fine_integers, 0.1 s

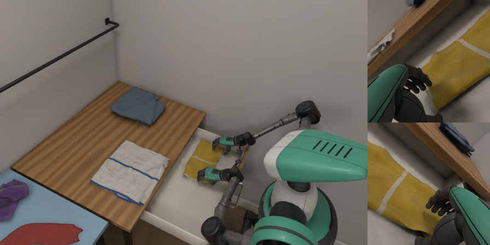R 407 -425 758, 19 -3 -98, 98 -1 19, 56, tips 15 11 125, 21 82 125, 4 82 125, -12 82 122, -27 84 109. L 404 -196 751, 21 -1 -98, -97 8 -21, 55, tips 15 -11 124, 21 -82 126, 4 -81 125, -12 -82 122, -28 -84 109. Base. Camera 267 681 1952, 25 -70 -67, -91 -41 9
40716,-42527,75809,21186,20977,1785,5555,1474,1147,12457,2086,8213,12519,399,8192,12527,-1243,8191,12168,-2722,8395,10915,40374,-19601,75141,-20272,21967,-2281,5528,1503,-1121,12426,2105,-8159,12557,368,-8141,12516,-1248,-8195,12176,-2777,-8412,10913,0,0,0

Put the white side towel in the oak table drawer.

40864,-42494,77576,21295,21095,1588,5511,1475,1202,12452,2097,8243,12511,362,8148,12476,-1258,8246,12155,-2725,8400,10912,40516,-19686,77031,-20350,22052,-2161,5494,1498,-1123,12427,2110,-8155,12494,371,-8161,12520,-1245,-8215,12178,-2742,-8393,10907,4,1,1
